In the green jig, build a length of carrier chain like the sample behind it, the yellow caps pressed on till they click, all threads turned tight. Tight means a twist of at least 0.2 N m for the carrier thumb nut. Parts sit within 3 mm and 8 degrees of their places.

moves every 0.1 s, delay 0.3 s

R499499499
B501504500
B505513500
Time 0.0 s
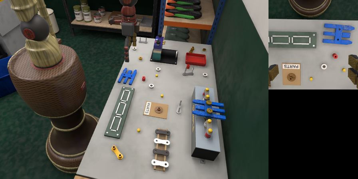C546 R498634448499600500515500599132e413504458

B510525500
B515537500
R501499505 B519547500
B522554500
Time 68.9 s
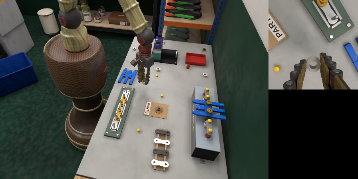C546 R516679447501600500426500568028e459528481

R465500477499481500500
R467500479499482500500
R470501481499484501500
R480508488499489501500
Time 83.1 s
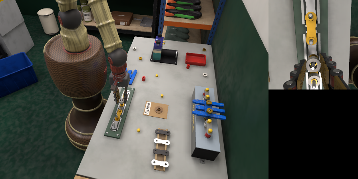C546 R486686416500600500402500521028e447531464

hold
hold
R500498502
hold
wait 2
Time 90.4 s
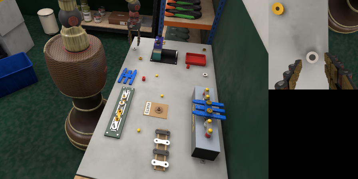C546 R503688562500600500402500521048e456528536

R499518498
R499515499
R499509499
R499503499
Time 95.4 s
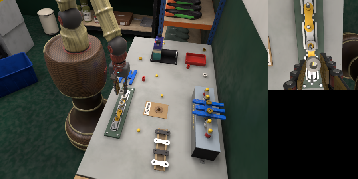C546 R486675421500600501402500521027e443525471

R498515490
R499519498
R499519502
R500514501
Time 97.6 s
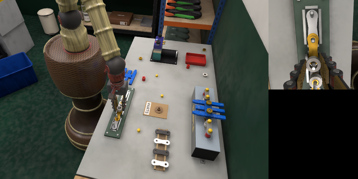C546 R484688405500600500402500521027e448535457

hold
R499501501
R500504501
R500505501
R499504501500500500512
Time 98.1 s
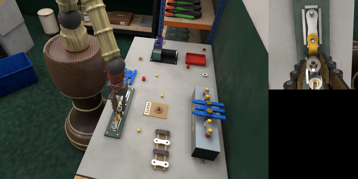C546 R484689405500600500402500521027e448535457

hold
R499499501
hold
hold
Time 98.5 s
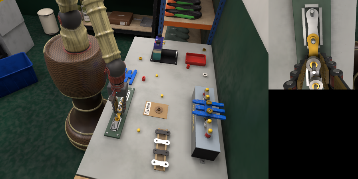C546 R484691405500600501402500521027e449537455

hold
hold
hold
hold
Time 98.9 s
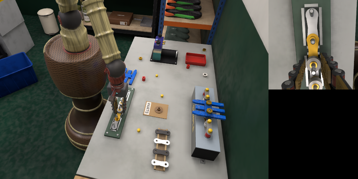C546 R484691405500600500402500521036e449537455

hold
R499490501
R499479501
R500466501
R502461503500500500508
R511468508
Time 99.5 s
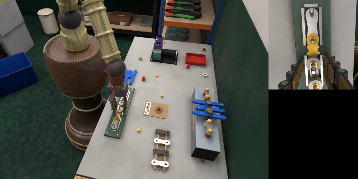C546 R484690405500600501402500521040e448536456

R521481514500500500500
R534494520
R543500524
R546502528
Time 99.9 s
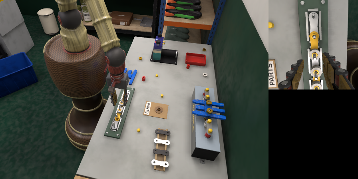C546 R486676406500600500402500521040e445529463

R546502528
R546500528
R546500528
R546500528
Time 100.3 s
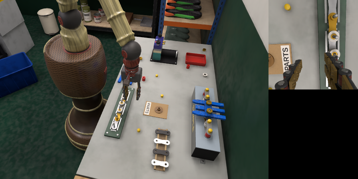C546 R503676415499600500402499521048e453530467

R546500528
R546499528
R546499528
R546500528
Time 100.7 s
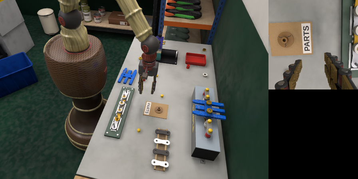C546 R523677427499600500402499521048e463533472

R546500527
R546499527
R546499527
R546500528
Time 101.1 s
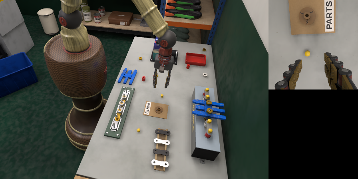C546 R543677439499600500402499522048e474538476

R546500528
R546500527
R545499527
R545499527
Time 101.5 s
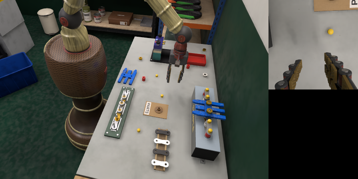C546 R563678450499600500402499522048e485545481

R545500527
R546501526
R545503526
R544508526
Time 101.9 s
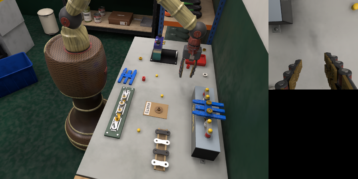C546 R584678462499600500402499522048e497554487

R543512525
R539515523
R534515519
R523511514
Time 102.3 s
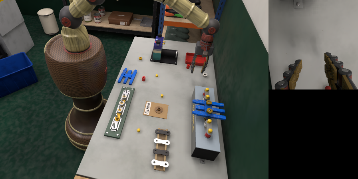C546 R604680474499600500402499522048e509569492

R513506508
R504500502
R499498500
hold
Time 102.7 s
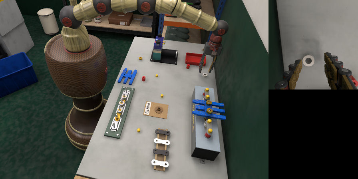C546 R619687482499600499402499521048e518589496

hold
hold
hold
R497498499
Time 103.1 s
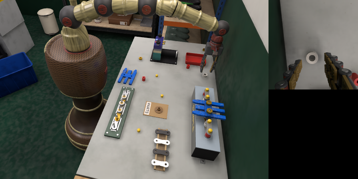C546 R620687483500600500402500522048e519592497

R496498498
hold
hold
hold
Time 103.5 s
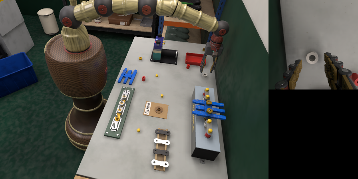C546 R620688483500600500402500521048e519592497

R499504499
R500510499
R499516499
R499516499
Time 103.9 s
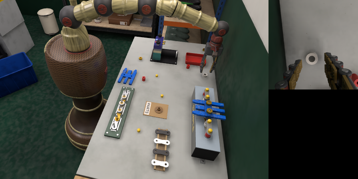C546 R620688483500600500402500521048e518591496

R498514499
R498508499
R497502500
R497499500
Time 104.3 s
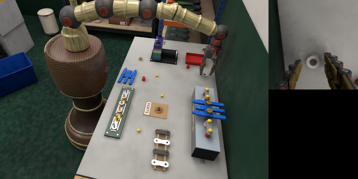C546 R621694483499600500402499521048e520597496

hold
R497499499500500500460
R498499499500500500460
R498498500500500499460
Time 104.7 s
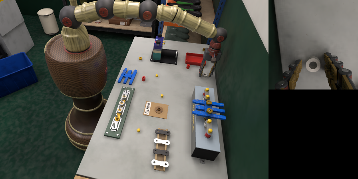C546 R621697483500600500402500522048e520599496

R497497500
R497496500500500500460
R496498499500500500461
hold
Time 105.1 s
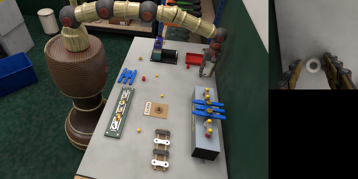C546 R621698483500600500402500522045e520599496

hold
R497499500
hold
hold
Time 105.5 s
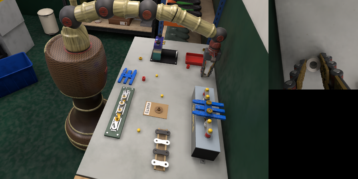C546 R621697483500600499402501521028e520598496

hold
R498491500
R496481499
R490468494
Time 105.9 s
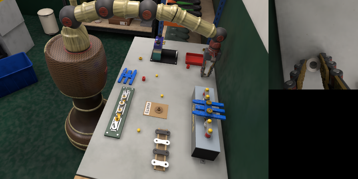C546 R621697483500600499402500521028e520598496

R481462488
R470464481
R460472475501500501500
R455481472
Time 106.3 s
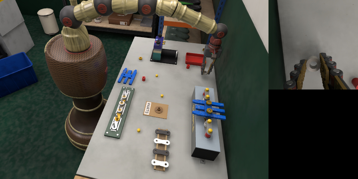C546 R619689481501600499402501521028e518591496

R454486471
R454492471
R453496470
R453498469
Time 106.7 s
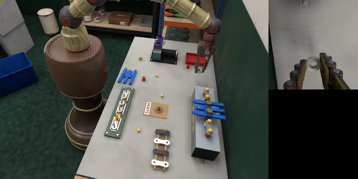C546 R602678471501600500402501522028e508568491

R453497470
R453497470
R453498470
R453498471
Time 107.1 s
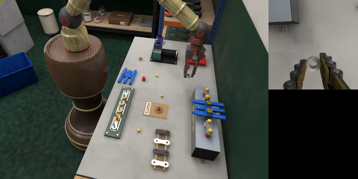C546 R583677458501600501402501521028e496554485

R453498471
R453498471
R453498471
R453498471
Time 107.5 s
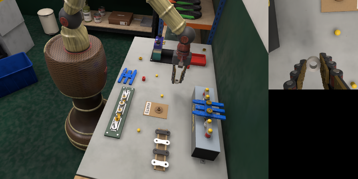C546 R563677445501600501402501521028e485545479

R453498471
R453498471
R453498471499500501500
R453498471
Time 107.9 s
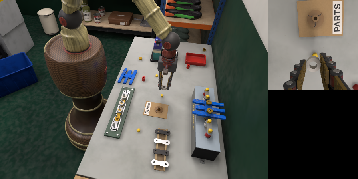C546 R543677432501600501402501521028e475539474

R453498472
R454497472
R454497472
R453498471
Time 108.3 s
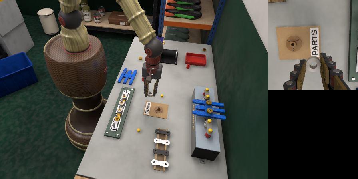C546 R523677419501600501402501521028e464535468

R453499471
R453500472
R454501473
R459502475
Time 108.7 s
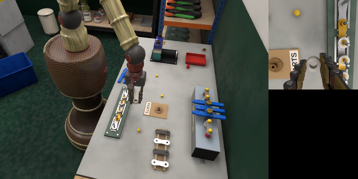C546 R503676407501600501402501521028e454533463

R466503479
R478509487
R490515494
R497517499
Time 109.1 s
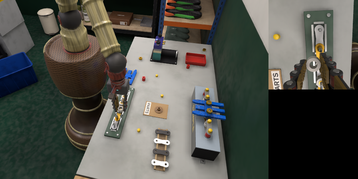C546 R485678395501600501402501521028e446533457

R500514501
R500507502
hold
R499497501
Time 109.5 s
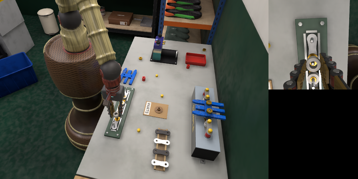C546 R481684392500600500402500521028e445536452

hold
hold
hold
R500498501
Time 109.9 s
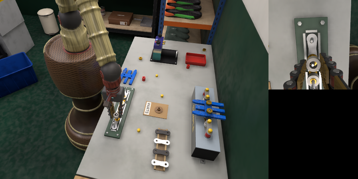C546 R481686392500600500402500521028e445537452

R501498502
hold
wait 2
R499500501
R499503500
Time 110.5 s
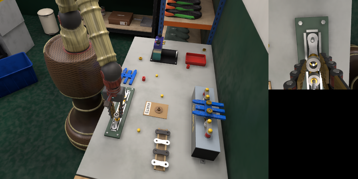C546 R481686393500600500402500521028e446537452

R499504500
R500504501
R500502501
hold
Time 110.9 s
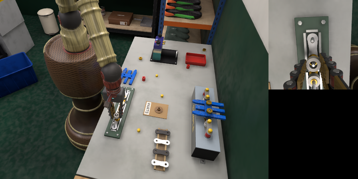C546 R481687392500600500402500521028e446538451

hold
R499504501
R499507502
R499509502
R499511502500500500512
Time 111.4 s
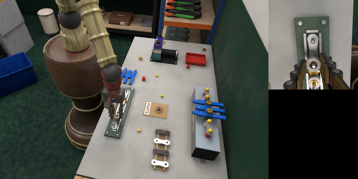C546 R481687392500600500402500521028e446538450

R499511502
hold
hold
hold
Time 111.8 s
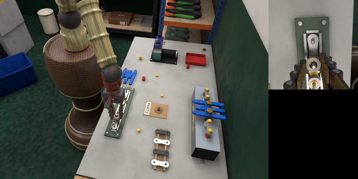C546 R481688392500600500402500521028e447539450

hold
hold
hold
hold
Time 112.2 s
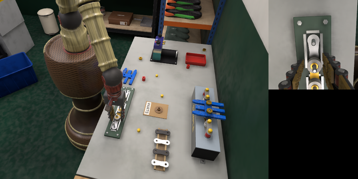C546 R482691392500600501402500521040e447540449

R500499500
hold
R499497501
R499489502
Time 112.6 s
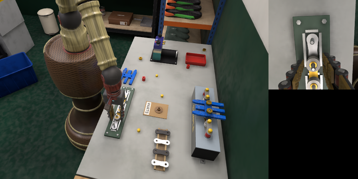C546 R481691392500600500402500521040e447540449

R500480502499500500503
R502471507
R505467514500500500500
R508472520
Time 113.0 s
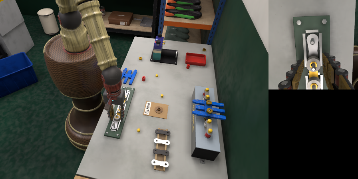C546 R481690392500600501402500521040e446539450

R511483525
R513493530
R515497534
R518499541
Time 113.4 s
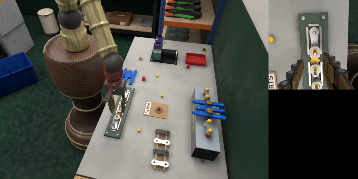C546 R483678397500600499402500521041e444532458

R521498548
R522499551
R522499551
R522501551
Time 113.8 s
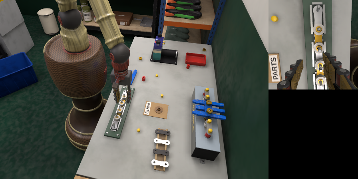C546 R490676412500600499402500521043e446528466

R522502550
R523503550
R523504550
R522507551
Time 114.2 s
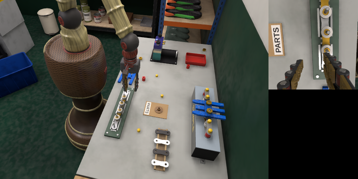C546 R500677433499600499402500521043e450526477

R522509549
R520511545
R518512540
R513509529
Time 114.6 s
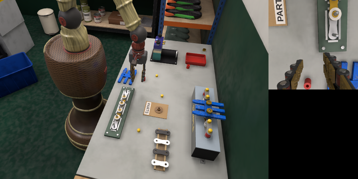C546 R510679454499600499402500521043e455526486

R508505517
R503501507
hold
R499499499
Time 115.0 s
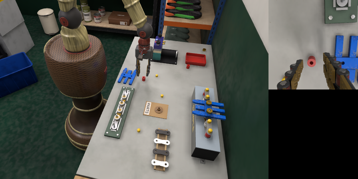C546 R517684471499600499402500521043e461528492

hold
hold
hold
hold
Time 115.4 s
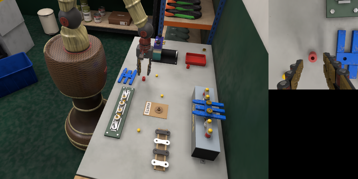C546 R518685473500600499402500521043e462529493

hold
R499499499
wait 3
R499505500
R499512499
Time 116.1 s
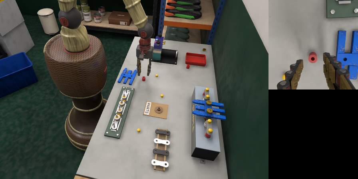C546 R518685473500600500402500521043e462529492

R499519499
R500521499
R499517500
R499510500
